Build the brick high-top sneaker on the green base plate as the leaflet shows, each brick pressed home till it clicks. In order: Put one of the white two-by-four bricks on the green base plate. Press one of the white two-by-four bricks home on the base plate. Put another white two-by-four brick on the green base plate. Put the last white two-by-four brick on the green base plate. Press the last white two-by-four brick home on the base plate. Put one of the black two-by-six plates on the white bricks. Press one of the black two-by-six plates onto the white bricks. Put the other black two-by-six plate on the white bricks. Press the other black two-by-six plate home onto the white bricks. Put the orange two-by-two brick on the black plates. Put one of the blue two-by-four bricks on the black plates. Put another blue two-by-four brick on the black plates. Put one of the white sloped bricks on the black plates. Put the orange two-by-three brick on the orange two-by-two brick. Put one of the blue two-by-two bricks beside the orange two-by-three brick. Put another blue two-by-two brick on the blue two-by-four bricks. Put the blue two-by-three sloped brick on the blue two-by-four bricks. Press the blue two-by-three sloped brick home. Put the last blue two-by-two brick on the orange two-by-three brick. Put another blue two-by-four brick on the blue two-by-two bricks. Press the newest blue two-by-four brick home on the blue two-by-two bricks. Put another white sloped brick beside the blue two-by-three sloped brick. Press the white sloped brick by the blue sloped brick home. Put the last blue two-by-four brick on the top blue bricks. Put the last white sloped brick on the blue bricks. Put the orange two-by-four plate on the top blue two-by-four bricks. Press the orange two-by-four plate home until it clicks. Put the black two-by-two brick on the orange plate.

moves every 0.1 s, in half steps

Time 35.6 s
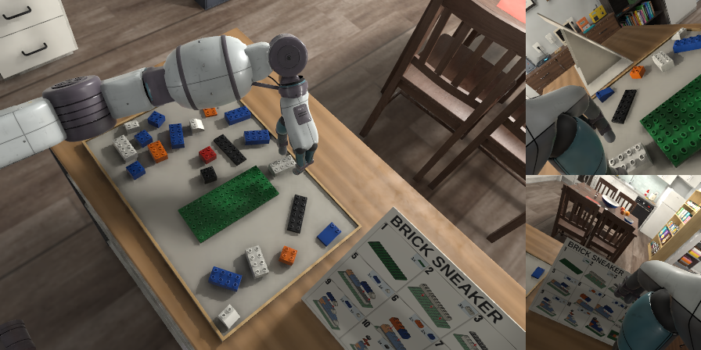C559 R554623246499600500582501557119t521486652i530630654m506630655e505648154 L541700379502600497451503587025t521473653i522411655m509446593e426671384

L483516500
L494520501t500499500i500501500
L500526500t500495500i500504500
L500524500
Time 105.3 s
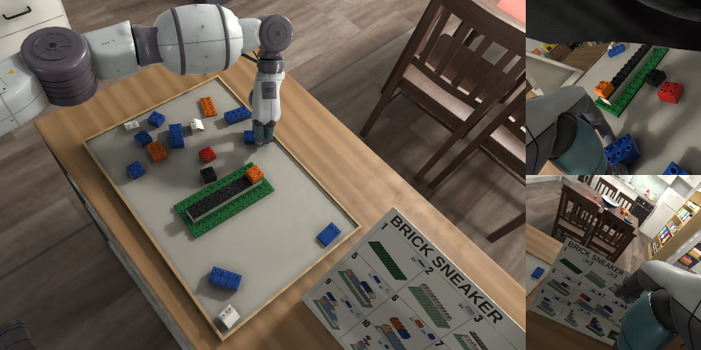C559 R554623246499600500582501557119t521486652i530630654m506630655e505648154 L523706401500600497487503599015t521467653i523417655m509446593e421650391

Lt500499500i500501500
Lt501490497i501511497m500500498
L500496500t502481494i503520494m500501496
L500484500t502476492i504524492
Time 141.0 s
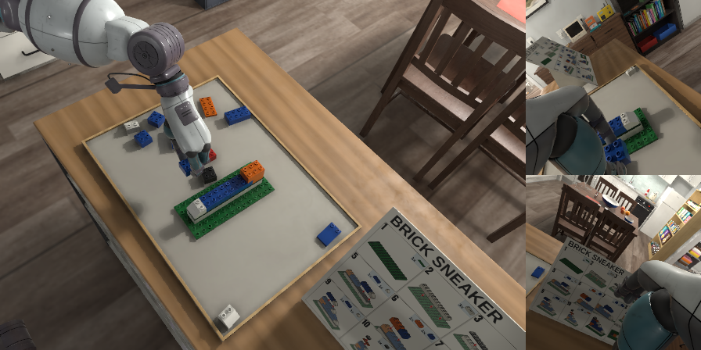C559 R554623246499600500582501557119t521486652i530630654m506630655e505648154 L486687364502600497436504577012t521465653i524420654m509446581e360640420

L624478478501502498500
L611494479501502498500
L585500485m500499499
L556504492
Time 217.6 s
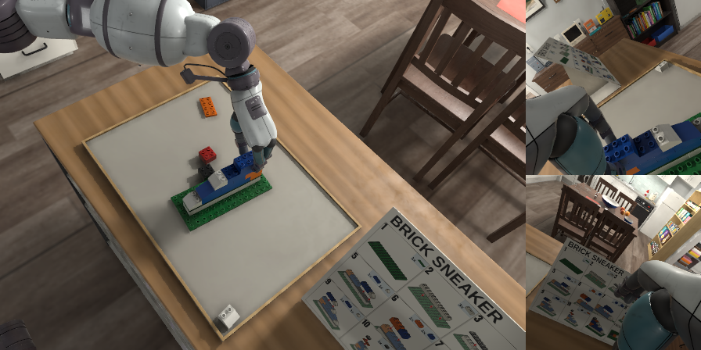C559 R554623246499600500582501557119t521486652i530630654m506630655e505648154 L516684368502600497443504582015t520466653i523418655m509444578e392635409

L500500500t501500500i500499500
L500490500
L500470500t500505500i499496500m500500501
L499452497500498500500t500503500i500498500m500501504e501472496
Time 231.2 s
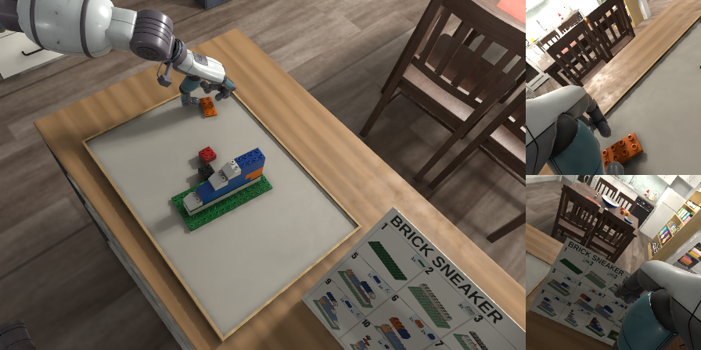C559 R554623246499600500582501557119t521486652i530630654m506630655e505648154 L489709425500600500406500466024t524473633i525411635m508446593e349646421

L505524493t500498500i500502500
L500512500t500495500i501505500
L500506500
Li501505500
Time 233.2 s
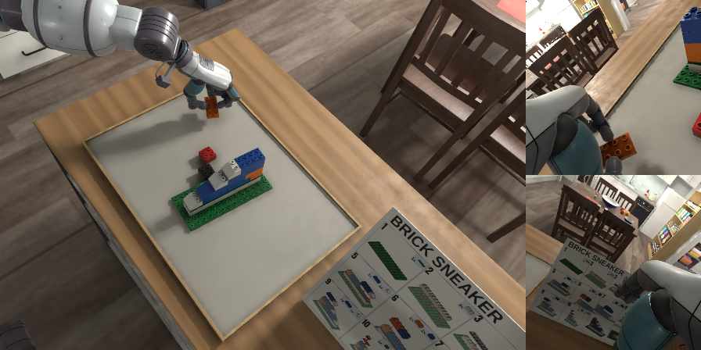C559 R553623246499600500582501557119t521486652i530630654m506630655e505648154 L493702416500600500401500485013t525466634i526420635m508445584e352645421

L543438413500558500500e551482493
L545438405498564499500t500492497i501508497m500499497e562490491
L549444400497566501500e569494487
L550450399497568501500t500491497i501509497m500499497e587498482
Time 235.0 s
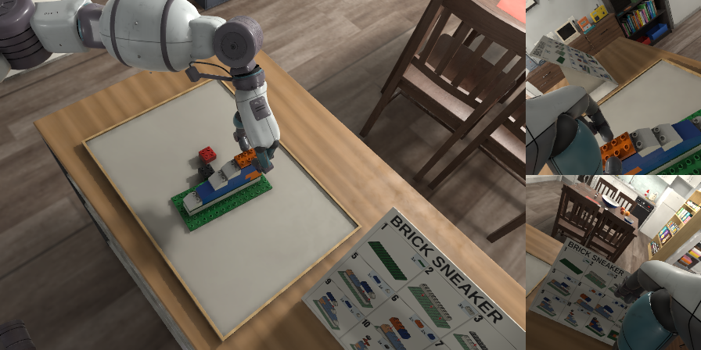C559 R554623246499600500582501557119t521486652i530630654m506630655e505648154 L516683368500600500445500583013t524466634i526420636m508444579e397645408

hold
L499500497
L501506498
L501506498500496500500
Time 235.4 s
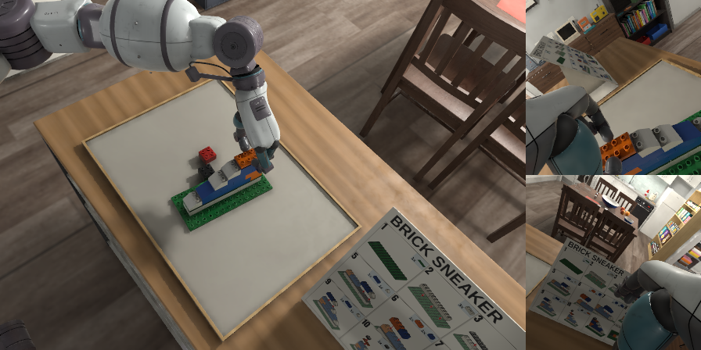C559 R554623246499600500582501557119t521486652i530630654m506630655e505648154 L517683367500600500445500583013t524466634i526420636m508444579e397645408

hold
L501502503501502498500
L499504504501508498500e503496499
L499504502500504500500
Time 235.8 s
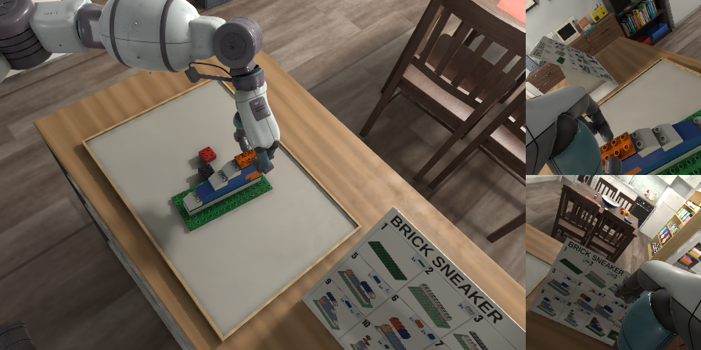C559 R554623246499600500582501557119t521486652i530630654m506630655e505648154 L517683368500600500446500584013t524466634i526420636m508444579e397645408

L500506500499498502500
hold
L500506500500498500500
hold
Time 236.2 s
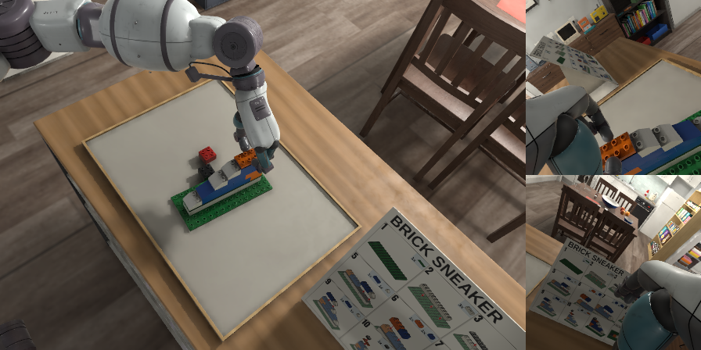C559 R553623246499600500582501557119t521486652i530630654m506630655e505648154 L517683368500600500445500583013t524466634i526420636m508444579e396644408

hold
L500504500t501493498i501507497
Lt500498499i500502499
L500502500t500501500i500499500
hold
L500500500t500502500i500499500
L500496500t500502500i500498500
L500486500t500504500i499496500
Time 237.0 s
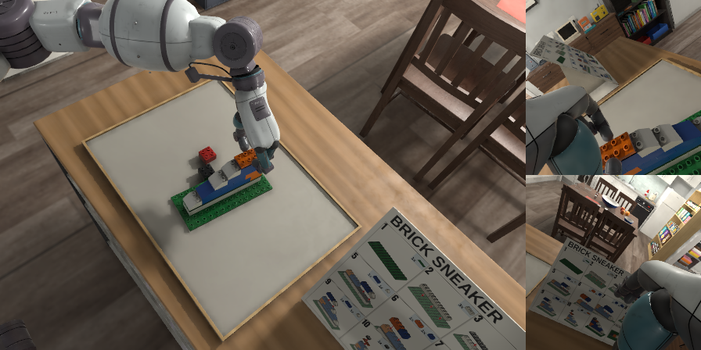C559 R554623246499600500582501557119t521486652i530630654m506630655e505648154 L516683368500600500445500583016t524468634i526419636m508444579e396644408

L502478497t500505500i499493500m500501504
L516484477t500503500m500501508
L527498460m500502509
L524508468m500500507
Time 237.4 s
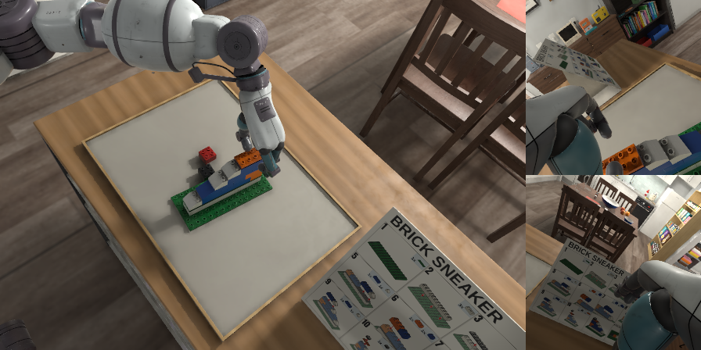C559 R553623246499600500582501557119t521486652i530630654m506630655e505648154 L519680363500600500445500583023t524472634i525412636m508446586e400643406

L511512488m500500506e509498494
L500514500
L498516503
L498524503t501500500m500500501
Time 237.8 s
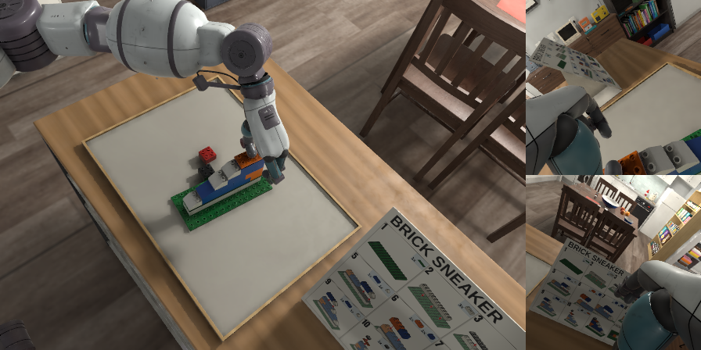C559 R553623246499600500582501557119t521486652i530630654m506630655e505647154 L521682362500600500445500583021t523470632i525412636m508446592e401643405

L502528501
L502530501t502502502
L500534500t502502503
L501540498t503502503
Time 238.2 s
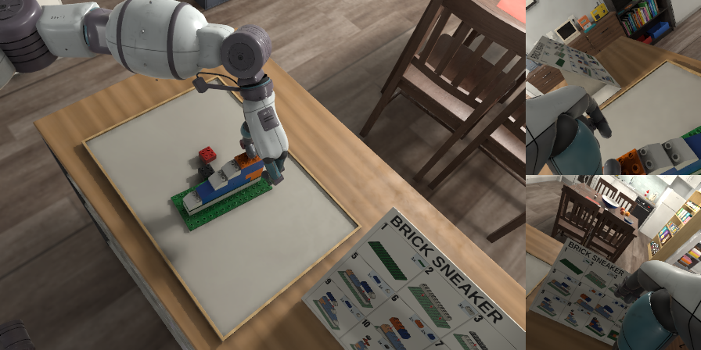C559 R553623246499600500582501557119t521486652i530630654m506630655e505647154 L520683362500600501444499583020t523469630i525412636m508446593e401644405

L504542498t503503505
L503542499t503504506
L501542503t504505507
L502542501
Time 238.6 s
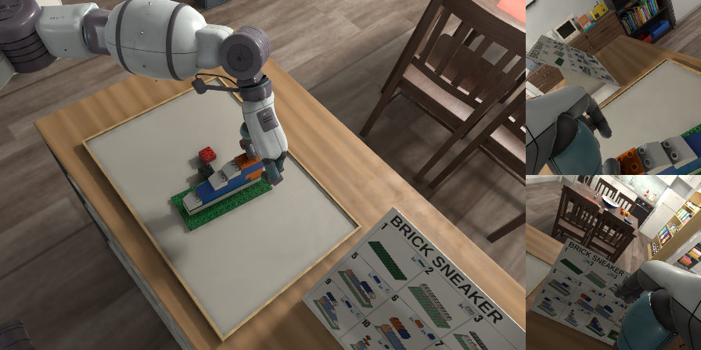C559 R553622246499600500582501557119t521486652i530630654m506630655e505647154 L520683362500600502444499583019t523469629i525412636m508446593e401644405

L504538498t504506508
L502528497t505507508
L501516498t505507508e495504504
L502504501t505507507
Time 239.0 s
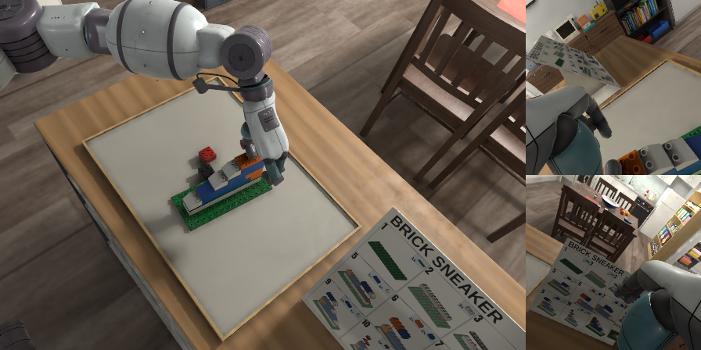C559 R553623246499600500582501557119t521486652i530630654m506630655e505648154 L521683362500600502445499583021t523470632i525412636m508446593e401643405

L501490503t505508506i500499499
L501480516t505509505
L505472528t502507502
L504478522t498498497i500499500
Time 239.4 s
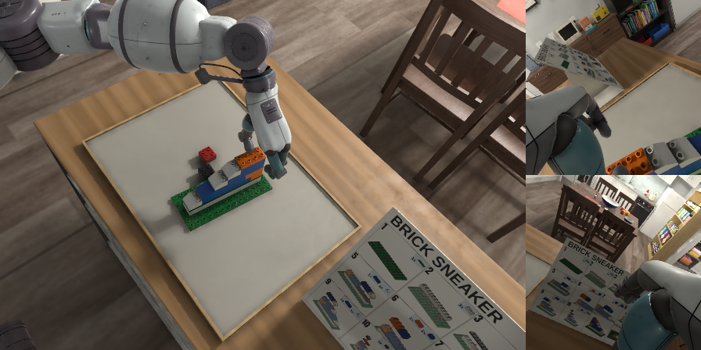C559 R554623246499600500582501557119t521486652i530630654m506630655e505648154 L521678365500600500445500583030t528479639i525411635m508446593e402642405

Lt496495495
hold
Lt498497498
L500496500
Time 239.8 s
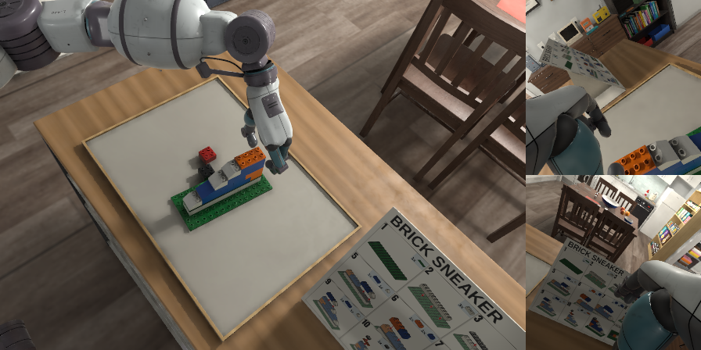C559 R554623246499600500582501557119t521486652i530630654m506630655e505648154 L522677365500600500445500583025t525474634i525410635m508446593e402642405

L500484500
L500474500
L500480500
hold
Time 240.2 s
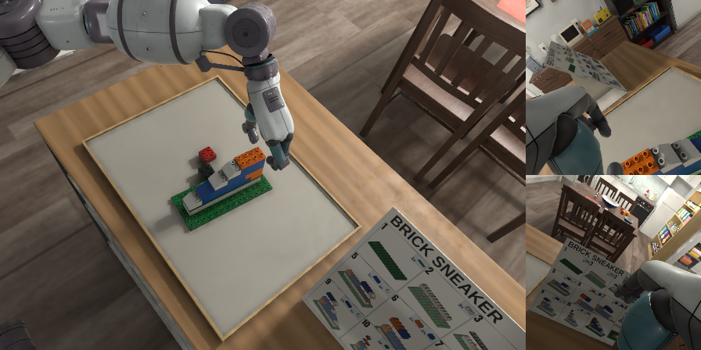C559 R554623246499600500582501557119t521486652i530630654m506630655e505648154 L522673366500600500444500583025t524473634i525410635m508446593e402640404

hold
hold
Lt500500501i499499503
Lt501506509i498491512
Lt501520518i497476518
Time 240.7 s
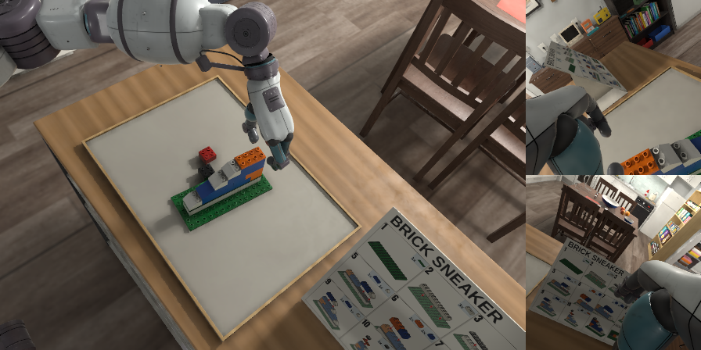C559 R554623246499600500582501557119t521486652i530630654m506630655e505648154 L522674366500600500444500583027t524475636i524408640m508446593e402640404

Lt500529518i498468514
Lt500532509i499475506
Lt497521501
Li500494499
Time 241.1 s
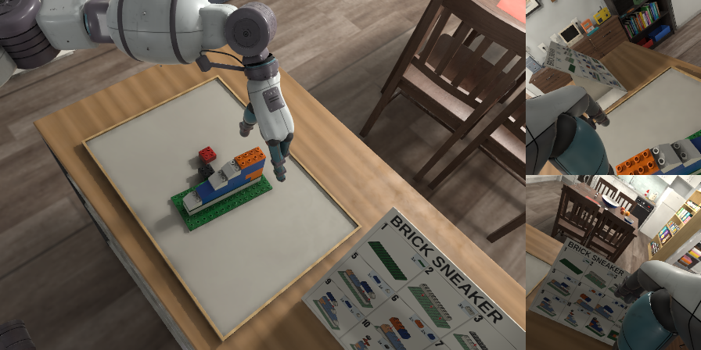C559 R554623246499600500582501557119t521486652i530630654m506630655e505648154 L522674366500600500444500583079t524510653i521374654m508446593e402640404

Lt497504499
hold
L497500501500498500500t499495501i500503501e493492503
L493502503497492498500t500491501i500506501
L485500504495480494500t500488501i500509501
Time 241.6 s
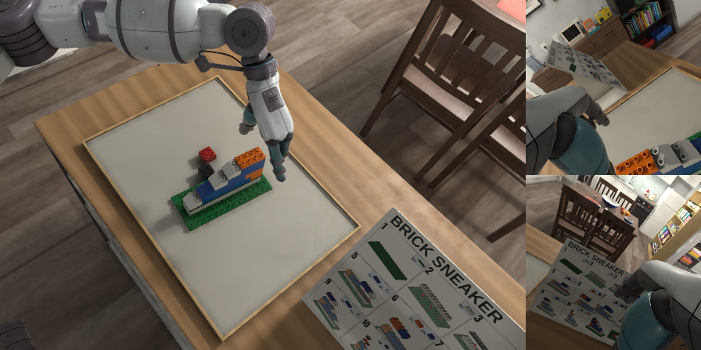C559 R554623246499600500582501557119t521486652i530630654m506630655e505648154 L521674366500600499443501582078t521510653i521376654m508446593e401639405

L474504509496464495500t500489500i500510500
L465502512498454499500i500510500e426484534
L459502511500446500500i500510500e420474532
L457502509498440499500t500499498i500510500e418466528
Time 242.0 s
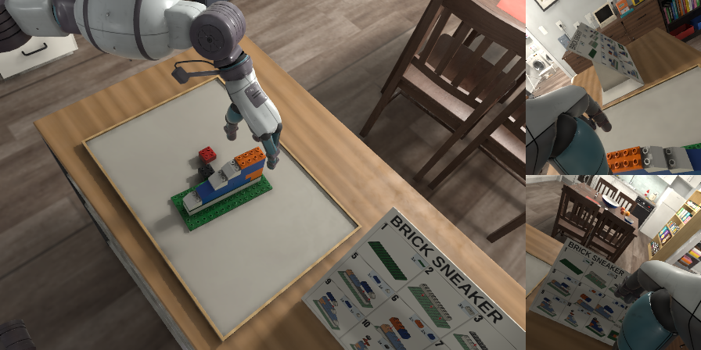C559 R554623246499600500582501557119t521486652i530630654m506630655e505648154 L515674368502600499420503559060t522498654i521389655m508446593e386637412

L457504509498440499500t500495500i500511500
L458502512498440499500t500491500i500511500
L458506512500440500500t500489500i500511500
L458504512500440500500t500489500i501511500
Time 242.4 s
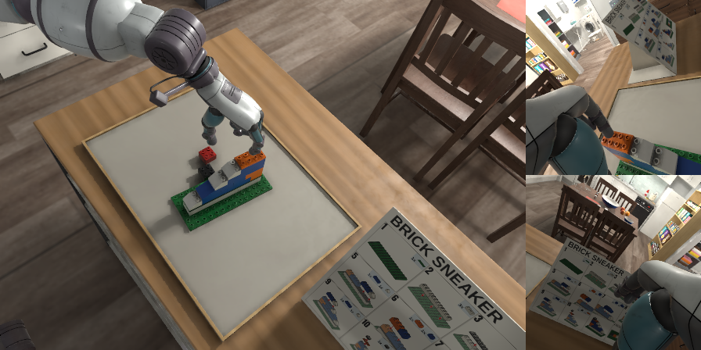C559 R554623246499600500582501557119t521486652i530630654m506630655e505648154 L505675370503600499402503518045t522490653i521403655m508446593e372630416

L456508511500440500500t500489500i500505500e459468503
L459522511500440500500t500489500i500505500
L462552510502444501500t500490500
L466580508502450501500t500499500i500505500
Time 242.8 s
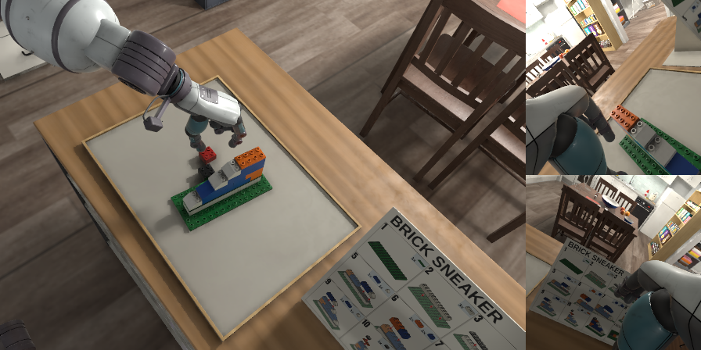C559 R553623246499600500582501557119t521486652i530630654m506630655e505648154 L497681373504600500403504475029t522477653i522410655m509446593e365627417

L470590509502454501500i500501500e505522503
L474582509502460501500t500499500e508520503
L479558505502470501500t500498500i500501500e512518501
L486536503502482501500t500492499i501507499m500500498e510512500
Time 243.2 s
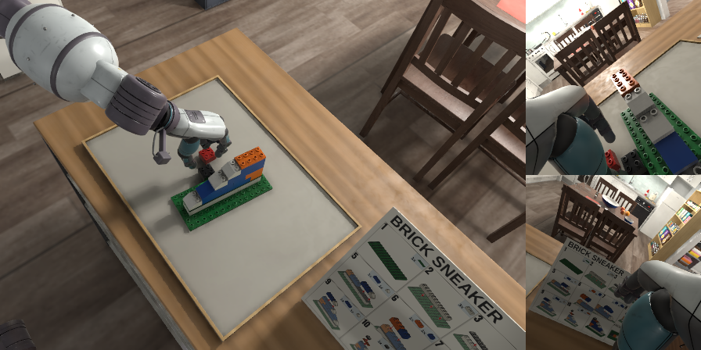C559 R554623246499600500582501557119t521486652i530630654m506630655e505648154 L491697374504600501414504449027t522476653i522411655m509446593e365632417

L494516501502492501500t500498500i500499500m500500501
Lt500498500i500498500m500500501
hold
hold
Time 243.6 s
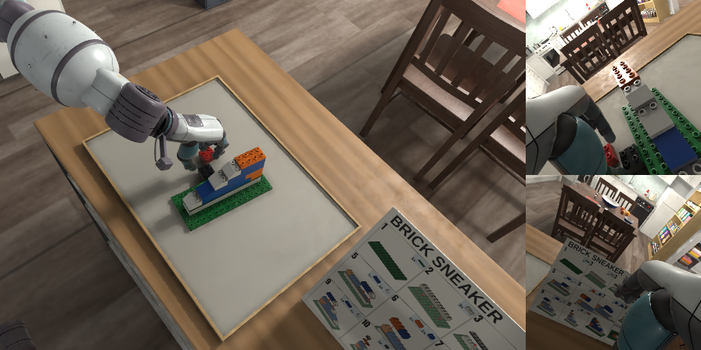C559 R554623246499600500582501557119t521486652i530630654m506630655e505648154 L490699375503600502416504446024t521473653i522411655m509446593e366632417

L505518489
L510532478t500499500i500501500
L508536481t500495500i500505500
L502528494
